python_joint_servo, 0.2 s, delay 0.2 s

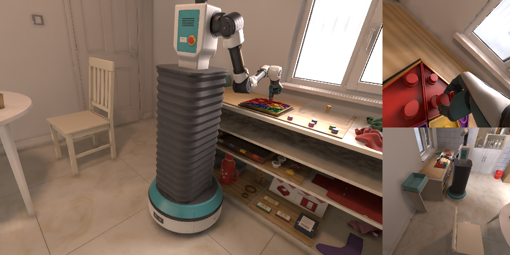R joints 20 10 89 11 -71 -2, 554 -289 876, 1 0 -100, 100 3 1, 15, tips 15 25 124, 15 65 126, 7 45 65, -10 42 58, -22 41 52. Torso joints 409. Base. Camera -940 -750 1215, 72 57 -40, 65 -76 7
arm.servo_j([0.346, 0.173, 1.558, 0.191, -1.234, -0.028])
arm.gripper.move(0.015)
arm.move_thumb(0.015, 0.025, 0.124)
arm.move_index(0.015, 0.065, 0.126)
arm.move_middle(0.007, 0.045, 0.065)
arm.move_ring(-0.010, 0.042, 0.058)
arm.move_little(-0.022, 0.041, 0.052)
torso.move(0.409)
base.move(0.000, 0.000, 0.000)

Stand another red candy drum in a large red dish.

arm.servo_j([0.343, 0.161, 1.534, 0.181, -1.205, -0.033])
arm.gripper.move(0.001)
arm.move_thumb(0.016, 0.033, 0.123)
arm.move_index(0.016, 0.057, 0.123)
arm.move_little(-0.021, 0.041, 0.053)
